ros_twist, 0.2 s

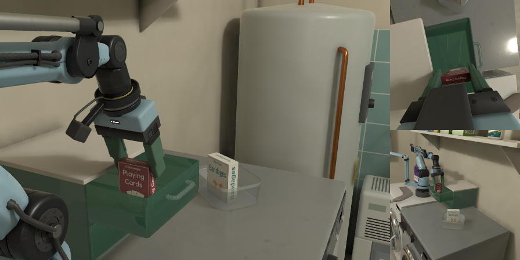R 177 201 186, 26 26 -93, 70 -71 0, 65. Camera 49 -464 451, 31 90 -29, 95 -32 1

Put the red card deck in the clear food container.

twist: {linear: {x: 0.006, y: 0.004, z: 0.144}, angular: {x: 0.00, y: 0.00, z: 0.00}}
gripper: {position: 0.058}
